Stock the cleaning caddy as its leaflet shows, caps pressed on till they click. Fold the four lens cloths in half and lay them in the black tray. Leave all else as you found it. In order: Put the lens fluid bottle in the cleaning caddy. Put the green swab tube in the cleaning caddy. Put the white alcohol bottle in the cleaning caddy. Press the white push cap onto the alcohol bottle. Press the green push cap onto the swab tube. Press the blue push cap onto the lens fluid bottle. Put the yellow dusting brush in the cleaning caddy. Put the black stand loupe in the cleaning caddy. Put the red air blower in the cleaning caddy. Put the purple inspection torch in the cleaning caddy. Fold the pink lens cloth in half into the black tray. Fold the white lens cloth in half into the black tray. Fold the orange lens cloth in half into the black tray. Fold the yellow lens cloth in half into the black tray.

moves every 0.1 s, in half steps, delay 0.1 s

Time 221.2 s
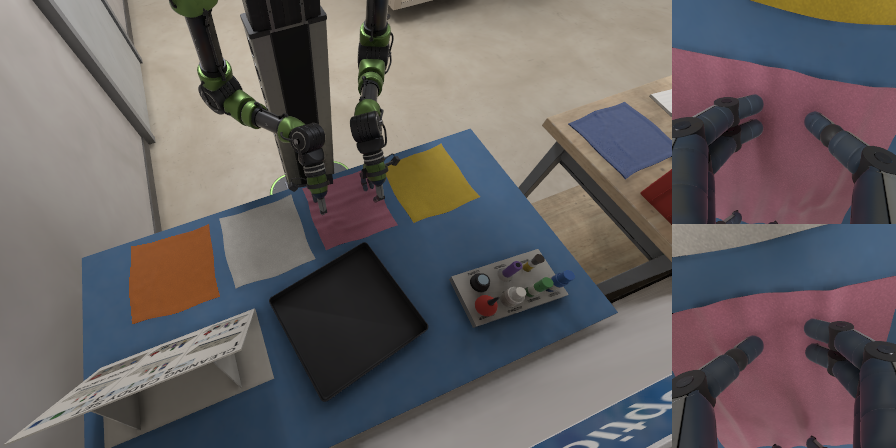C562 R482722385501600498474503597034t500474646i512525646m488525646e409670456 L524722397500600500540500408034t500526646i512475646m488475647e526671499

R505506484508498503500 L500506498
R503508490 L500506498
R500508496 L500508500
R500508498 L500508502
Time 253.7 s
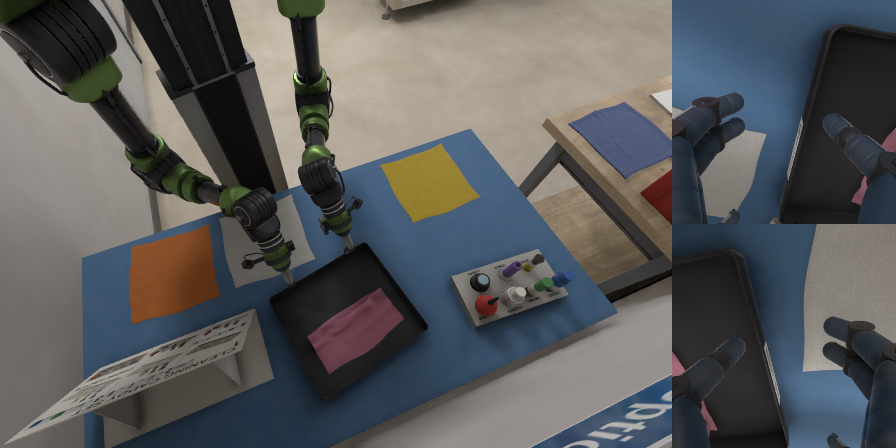C562 R459709327500600500453500588065t500458645i512541647m488540647e378671385 L496709350499600500559500419066t500542645i512459646m488459647e478671448

R499498502
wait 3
B499500499
B491499494
B477496484
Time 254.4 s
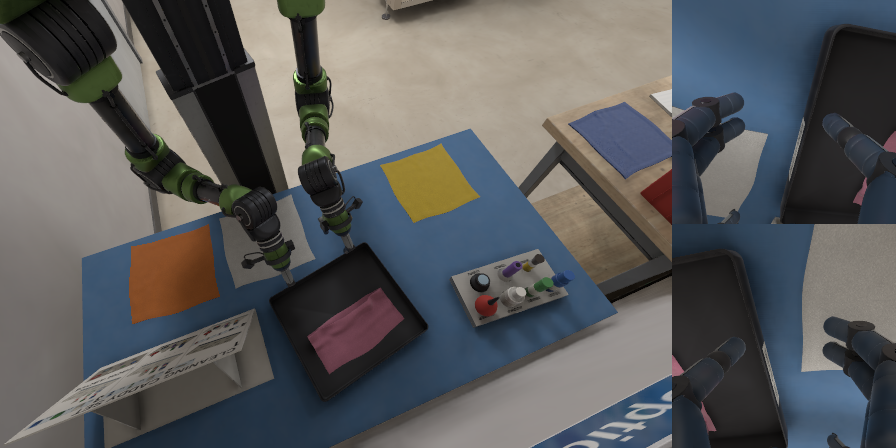C562 R459709327499600500454499589065t500458645i512541647m488540647e377671387 L495710350499600500559500419066t500542645i512459646m488459647e477671449

B463494474
B452492466
B445491462
B444490461
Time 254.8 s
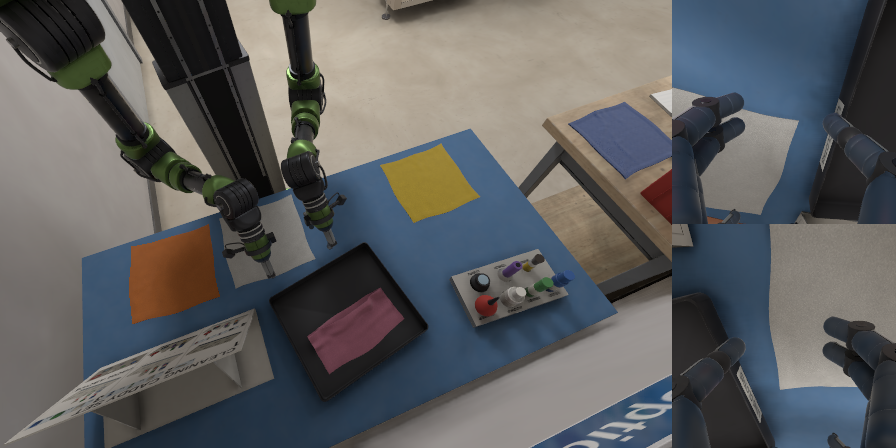C562 R443709336499600500460499592065t500458645i512541647m488540647e365671400 L481710356499600500553501415066t500542645i512459646m488459647e470671456

B450492465
B462494472
B476496482
L508504495
